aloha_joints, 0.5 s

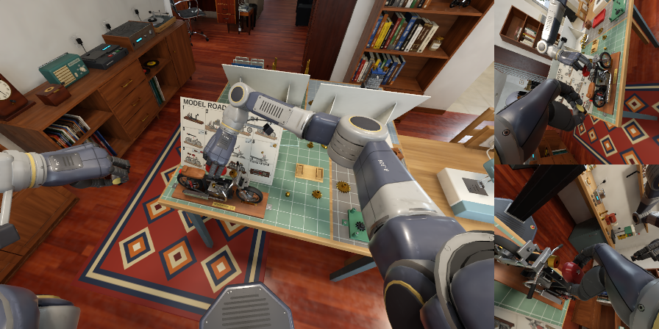R joints 6 79 -85 49 121 -88 -126, 485 50 199, 12 35 -93, -94 35 1, 36, tips 16 21 124, 23 72 125, 6 72 125, -10 43 56, -22 42 51. L joints 98 78 -74 121 106 -67 -52, 379 276 324, 36 6 -93, -40 91 -10, 15, tips 15 -33 124, 24 -62 125, 6 -63 125, -10 -43 56, -22 -42 51. Torso joints 700. Base. Head -5 52. Camera 98 -15 705, 61 -5 -79, -9 -100 -1
[1.709, 1.361, -1.284, 2.106, 1.843, -1.164, -0.907, 0.16, 0.015, -0.033, 0.124, 0.024, -0.062, 0.125, 0.006, -0.063, 0.125, -0.010, -0.043, 0.056, -0.022, -0.042, 0.051, 0.105, 1.373, -1.491, 0.855, 2.110, -1.530, -2.198, 0.37, 0.016, 0.021, 0.124, 0.023, 0.072, 0.125, 0.006, 0.072, 0.125, -0.010, 0.043, 0.056, -0.022, 0.042, 0.051, 0.700, 0.000, 0.000, 0.000, -0.093, 0.914]

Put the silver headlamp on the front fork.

[1.709, 1.363, -1.281, 2.106, 1.846, -1.165, -0.906, 0.00, 0.016, -0.052, 0.117, 0.022, -0.054, 0.122, 0.006, -0.051, 0.120, -0.010, -0.043, 0.056, -0.021, -0.041, 0.051, 0.059, 1.333, -1.506, 0.780, 2.091, -1.516, -2.281, 0.22, 0.019, 0.051, 0.115, 0.021, 0.056, 0.121, 0.005, 0.057, 0.120, -0.011, 0.043, 0.056, -0.022, 0.041, 0.051, 0.699, 0.000, 0.000, 0.000, -0.092, 0.914]
